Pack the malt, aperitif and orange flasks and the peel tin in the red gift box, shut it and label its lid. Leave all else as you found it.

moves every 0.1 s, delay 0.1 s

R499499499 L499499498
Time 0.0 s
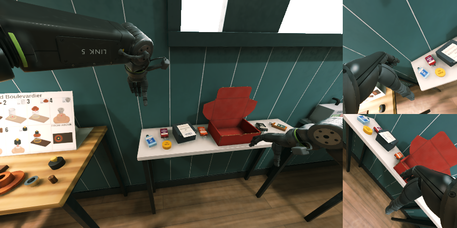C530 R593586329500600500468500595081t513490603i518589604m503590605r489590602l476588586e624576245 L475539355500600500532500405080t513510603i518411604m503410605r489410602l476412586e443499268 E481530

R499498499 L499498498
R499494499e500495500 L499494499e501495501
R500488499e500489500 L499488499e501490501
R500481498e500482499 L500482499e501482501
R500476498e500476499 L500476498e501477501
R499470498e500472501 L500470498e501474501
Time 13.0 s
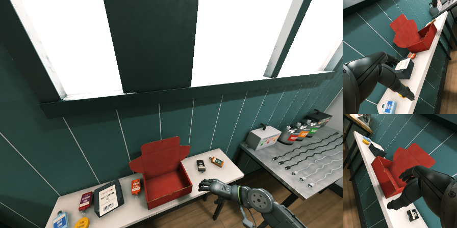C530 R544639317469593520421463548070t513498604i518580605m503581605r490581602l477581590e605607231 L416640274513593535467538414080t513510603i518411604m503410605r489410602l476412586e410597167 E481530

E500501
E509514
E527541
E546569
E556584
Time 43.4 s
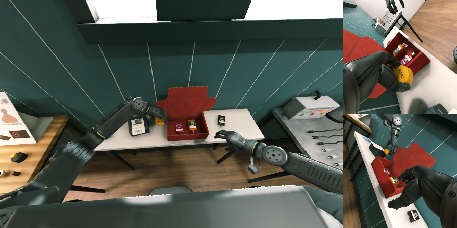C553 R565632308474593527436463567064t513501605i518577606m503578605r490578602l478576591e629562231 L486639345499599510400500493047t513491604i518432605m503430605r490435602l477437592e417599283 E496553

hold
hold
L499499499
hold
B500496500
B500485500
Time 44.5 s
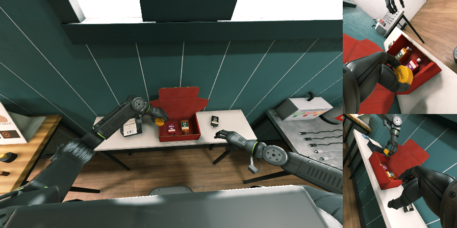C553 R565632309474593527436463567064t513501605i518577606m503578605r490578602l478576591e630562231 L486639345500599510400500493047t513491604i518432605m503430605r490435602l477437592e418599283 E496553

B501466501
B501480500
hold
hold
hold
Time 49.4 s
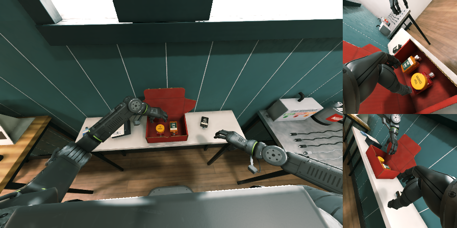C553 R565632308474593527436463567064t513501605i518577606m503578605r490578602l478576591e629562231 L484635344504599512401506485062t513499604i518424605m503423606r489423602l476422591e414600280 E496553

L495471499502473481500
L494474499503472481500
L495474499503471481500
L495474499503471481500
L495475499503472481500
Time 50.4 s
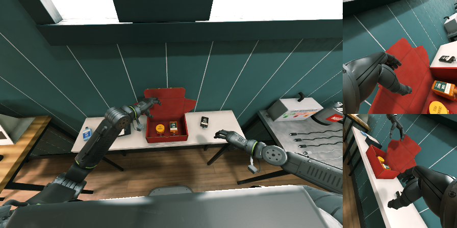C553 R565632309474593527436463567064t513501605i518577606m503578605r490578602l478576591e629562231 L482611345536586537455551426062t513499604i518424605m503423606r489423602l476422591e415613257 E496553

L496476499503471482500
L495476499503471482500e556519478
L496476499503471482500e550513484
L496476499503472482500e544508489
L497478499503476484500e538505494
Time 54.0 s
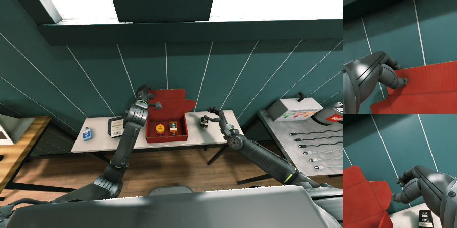C553 R553624349417523551543468584028t513519605i518560606m503560605r490561602l477562592e614596248 L479598363533565569537558427007t513476604i517457605m503457604r489457603l477447592e443621258 E496553

R499503518489494531500 L499502488511507501500t501489497r501504498l501502499
R499503515490495527500 L499505484517508502500t501488497i500501500
R498502512491496522500 L499506483522507502500t501487496i500503499m500501499
R499501508493498517500 L499508483525505503500t501486495i500506498
R499500506495498512500 L499510484527503503500t501485495i499508497m500502499
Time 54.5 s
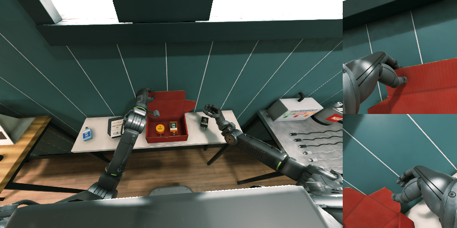C553 R552624356410493543543499590028t513519605i518560606m503560605r490561602l477562592e613595259 L479598360538554575531570435004t513474604i518455605m504458604r490458602l477449591e439623250 E496553

L500512485528502503500t500486495l500499500
L501514486528502503500t500485495i499511496m500503499
L501517487527502503500e559497480
L500520488527502504500i500511496e539497492
L499522489526503506500e513499502
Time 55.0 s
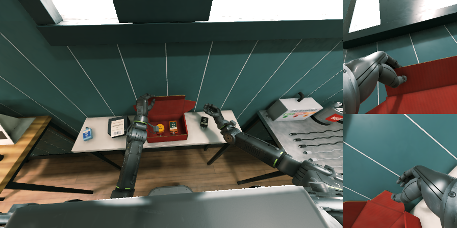C553 R552624358410485541541507591028t513519605i518560606m503560605r490561602l477562592e611595262 L480601355540524589524590465002t514471603i518454605m504458604r490459602l477448591e457625236 E496553

L498523491524503510500t499489496i498511495m500504498r500503498e490501509
R499500500 L498524493519504515500e470503512
L497525495514504520500t499491497i499509496m500506497r501505498e458502512
L497526498509502524500i500508497e455501511
L497525501506499525500e462499510
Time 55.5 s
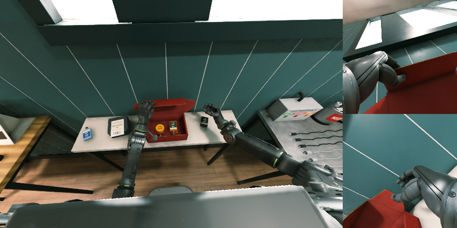C553 R552624358410485541541508591028t513519605i518560606m503560605r490561602l477562592e611595262 L480608351544502590507600494000t513468603i517457604m503457604r489457602l477448591e453625238 E496553

L498522503504497523500t499491497e476499507
L498518504503496519500r501505497e487499505
L498513503502497512500i500505498
Lm501507496
hold
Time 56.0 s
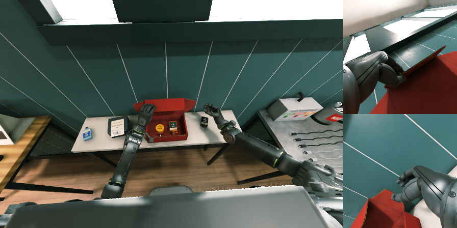C553 R552624358410485541541507591028t513519605i518560606m503560605r490561602l477562592e611595262 L480616352540507592478598502001t513470603i517457605m503456605r490458602l477448591e443624242 E496553

L498505501498499501500i500508497r501504498
hold
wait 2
Lt499491497m500510495r500504498
hold
R498500501 L498504500
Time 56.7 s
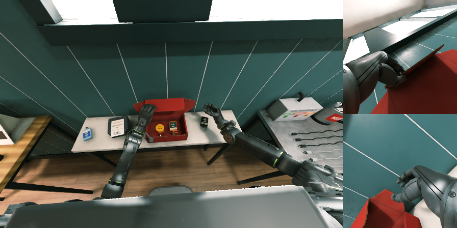C553 R552624358410485541541507591028t513519605i518560606m503560605r490561602l477562592e611595262 L480616352539507592476597503001t513470603i518456605m503455605r490457602l477448591e443624242 E496553

Lm503511494
hold
hold
Lt498490497i499507497m497508496
hold
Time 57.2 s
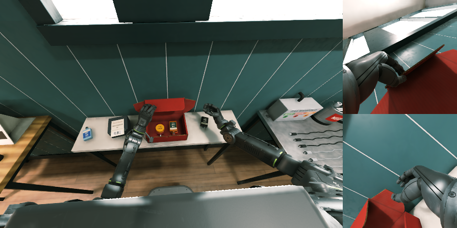C553 R552624358410485541541507591028t513519605i518560606m503560605r490561602l477562592e611595262 L480616352539507592476597503001t513470603i518456605m508455605r490457602l477448591e443625242 E496553

Lm497511494
L499500500500500500500
hold
hold
hold
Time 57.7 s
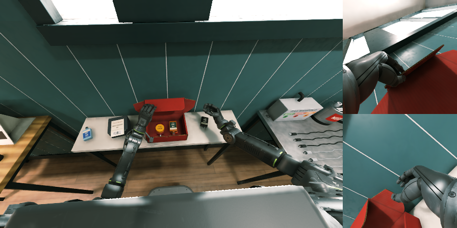C553 R552624358410485541541507591028t513519605i518560606m503560605r490561602l477562592e611595262 L480616352539506592476597504001t512469604i518456605m503456604r490458602l477448591e443624242 E496553

hold
L499500499500500500500
hold
Lt500491497m501510494
hold
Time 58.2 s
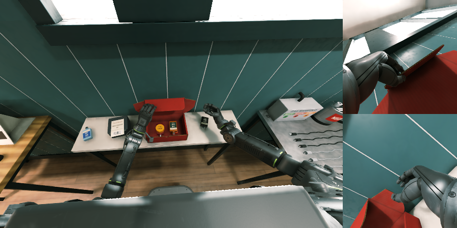C553 R552624358410485541541507591028t513519605i518560606m503560605r490561602l477562592e611595262 L480615351539505592476597504000t512469604i518457605m503457604r490458602l477448591e443624242 E496553

hold
Rt500499500m500501500l500501500 Lt500495498i499504498m501506496r500501499
Lt500499500i500501500m501501500r500501500
Lt500501500i500499500m500499500r500499500l500499500
Lt500501500i500498500m500498500r500498500l500498500
Lt500502500i500498500m500498500r500498500l500497500
Lt500503500i500498500m500498500r500497500l500497500
Lt500508500i500491500m500491500r499487501l500493500
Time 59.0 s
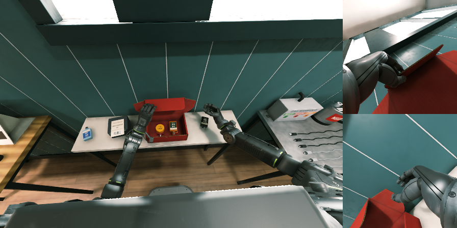C553 R552624358410485541541507591029t513518605i518560606m503561605r490561602l477562592e612595262 L480615351539506592476597504005t512471604i518453605m502454604r490456602l477446591e443624241 E496553

Lt500511500i500485499m500487499r500483500l500490500
Lt500508501i500485499m501485500r501490500l500493500
Li500489499m501487500r501494500l500498500
Lm502491500r500498500
Li500499500m501500501
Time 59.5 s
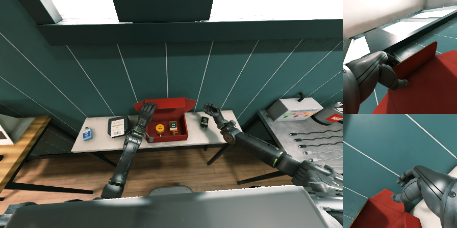C553 R552624358410486541541507591030t513518605i518560606m503561605r490561602l477562592e612595262 L480616351539506592476597504034t512482605i518434605m503437604r490441602l477436591e444624241 E496553

L499497495499500500500i500502500m500505501
L499493484497500500500i500504500e488500484
L497489473495500498500i500506500m500504500e483499473
L489486467492502492500i500506501m500503500
L479488469489505485500i500505501
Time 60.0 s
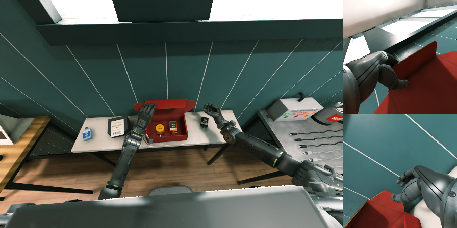C553 R552624358410485541541508591030t513518605i518560606m503561605r490561602l477562592e611595262 L480614347539509592477597501033t512482605i517435605m504438605r490439602l477437591e440624236 E496553

L471494478486507479500i501505500
L467501488484507476500
L465505494483507475500i500501500
L464507496483507474500i500499500
L464507496483508474500
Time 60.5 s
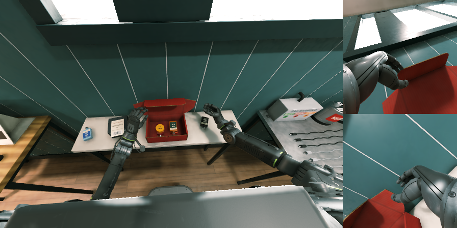C553 R552624358410485541541507591030t513518605i518560606m503561605r490561602l477562592e612595262 L469612339550515586503598481029t512482605i518441605m504439606r490439602l477437591e431622227 E496553

L464507497483508474500i500499500
L465507498482508475500
R499499500 L466507502482507475500
R498499502 L467506508482507475500
R496499504 L468506514482507475500
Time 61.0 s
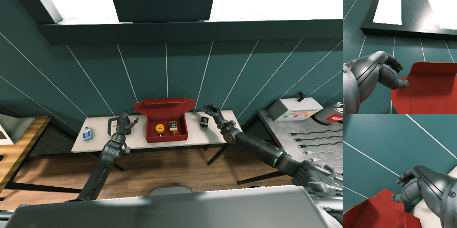C553 R552624358410486541541507591030t513518605i518560606m503561605r490561602l477562592e612595262 L455616338565515575533583455030t512482605i518440605m504440605r490439602l477437591e421618225 E496553

R494499506 L469505518482507474500
R493500508 L470505519482507474500
R492499509 L471504520482507475500
R492499510 L474505521482508475500
R492499510 L482508523482508475500
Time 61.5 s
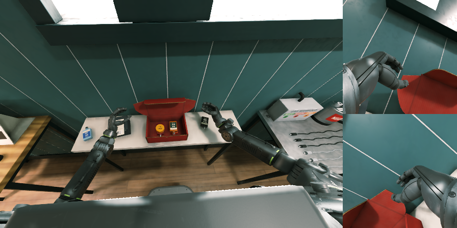C553 R550624361410485541541507591030t513518605i518560606m503561605r490561602l477562592e610597264 L443618345577507564552552432030t512482605i518440605m504440605r489439602l477437591e409613231 E496553

R493500510 L492510525482507475500
R492499509 L501512527482507475500
R493499509 L507512526483507477500
R494499507 L508511523485506480500
R495499506 L507509518488505484500
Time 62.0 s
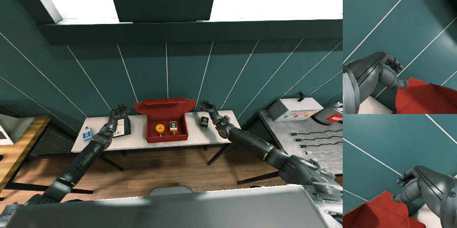C553 R547624366410486541541507591030t513518605i518560606m503561605r490561602l477562592e606599268 L441622357584491554555509417030t512482605i518440605m504440605r489439602l477437591e402608246 E496553

L506507513491503489500
R498499502 L504504508494502493500
L502502504497501496500
L501500501
hold
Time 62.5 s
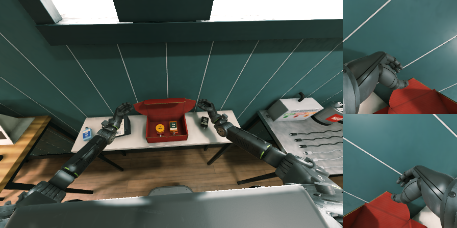C553 R546624367410486541541507591030t513518605i518560606m503561605r490561602l477562592e605599269 L443624361584485552551493415030t512482605i518440605m504440605r489439602l477437591e402607251 E496553

hold
hold
hold
R501499498 L501499498
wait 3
R488499500501496498500t500502500i500497500m500498500r500498500l500498500 L512500498500496498500t500497500i500501500m500502500r500502500l500503500
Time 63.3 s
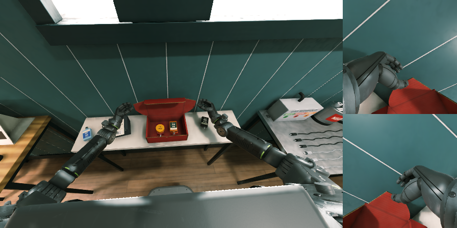C553 R546624367410486541541507591030t513518605i518560606m503561605r490561602l477562592e605599268 L443624361584485552551492415030t512482605i518440605m504440605r489439602l477437591e402607251 E496553

R477499500501492496500t500506500i500493500m500495500r500494500l500495500 L522500497499493496500t500494500i500505500m500505500r500505500l500506500
R472499500501492496500m500495500l500495500 L526500497499493496500t500494500m500505500r500505500
R477499498t500505500i500493500m500495500r500494500l500495500 L521499498t500494500i500505500m500506500r500505500l500505500
R485499498t500505500i500493500m500495500r500494500l500495500 L513499499t500495500i500505500m500506500r500505500l500505500
Rt500505500i500493500m500495500r500494500l500495500 L506500499500499499500t500495500i500505500m500506500r500505500l500505500
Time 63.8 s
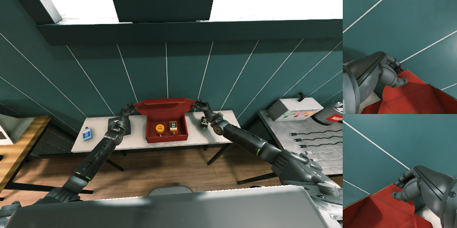C553 R537624367407489534534505594016t513524605i518552606m503555605r490553603l477556592e603599272 L450624361580483558557489418016t512475605i518445605m504446606r490445602l476444591e411614247 E496553

Rt500505500i500493500m500495500r500494500l500495500 L502500499t500495500i500505500m500506500r500505500l501505500
R499499498t500505500i500493499m500494500r500494500l500495500 L501500498t500494500i500505500m500506500r500506500l501505500
R499500493502505501500t500505500m500494500r500494500l500495500 L502500493502497498500t500499500i500505500m500506500r500506500l500499500
R498501486503510502500t500501500i499497499m500494500l501495500 L504501488505493497500t500500499i500505500m500505499r500506500l500499500
R496502480504516504500t500503499i499498499m500499499r500495499l501493500 L506502483508490496500i500505500r500505500
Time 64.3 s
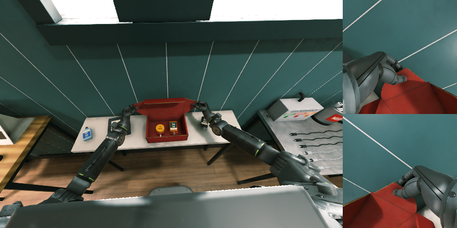C553 R536624366408488536536504593002t513530605i518544606m503546606r490545603l476549592e603600271 L452625360578481559558489419004t513471605i518453606m504455606r489453603l477447592e414615246 E496553

R494503477504519504500t500508497i499495498m501500499r500498499l500499500 L508503479510487496500t500495499i500501499m500501499r500502499
R491503476505522504500t501513496i500494498m501499499r500497499l500498499 L511503479511485496500t501490498i499502499m500502499r500503499
R489502477505523503500t501515495i500494498m500498499l501497499 L513503480512484498500t501486496i499504497m500503498l500501500
R486502478505524501500t501513495r501496498l501497499e447533459 L516502482510484502500i499506497m500505497r501505498
R483501480504524499500t500512496i499492497r501495498e444527464 L519501484508484505500t500491497m500507497r501506497
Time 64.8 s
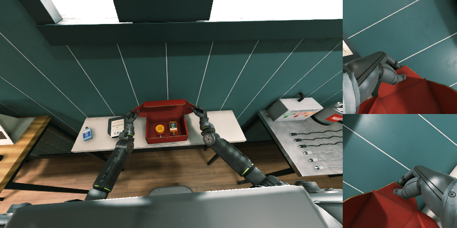C553 R534625359422481559560500580000t513532604i518543606m503545605r489544603l477547592e590615254 L455625353565468569572498431000t513466604i517454605m503454606r489454604l477447592e430622237 E496553

R481501483503523498500l500499500e444521470 L521500487505485508500
R481501486501521497500t500511496l499500500e446516476 L522500489504486509500l500501500
R480501489501519496500e455511485 L522500492502487509500r501503499
R480500491500518496500r500497499l500499500e464507494 L522500495501488509500
R480500494500515496500e471504500 L521500498500490509500e529499498
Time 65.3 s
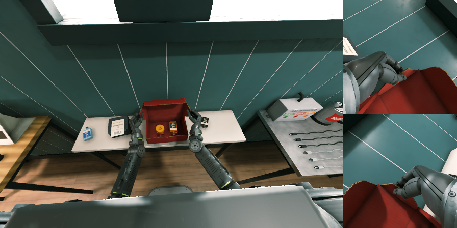C553 R528625354442481579581494558000t513532605i518543606m503544604r489543603l476546592e569623243 L462625349553470579585511448000t513468605i517456604m503455605r489456602l477449592e449625233 E496553

R482501495500512497500e477503503 L519500499499492508500i500504499m501505498l500501500e521498499
R487503493500508498500e490501503 L515503495498495505500e509499496
R492507488499504499500e503500501 L511506490e500499492
R497512484498501499500e513499499 L508511485497500500500e492500488
R499516481497499500500e514498494 L507515481496501500500e488500486
